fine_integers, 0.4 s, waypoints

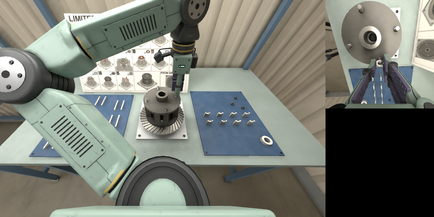R 568 -58 176, 0 0 -100, 100 -7 0, 16. Base. Head 0 50. Camera 233 0 458, 64 0 -77, 0 -100 0
56837,-5766,17650,-22923,-21463,32,1648,0,0,0,8,8731

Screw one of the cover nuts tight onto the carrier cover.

56837,-5766,16650,-21994,-22466,-72,1014,-22,29,1,-37,8715
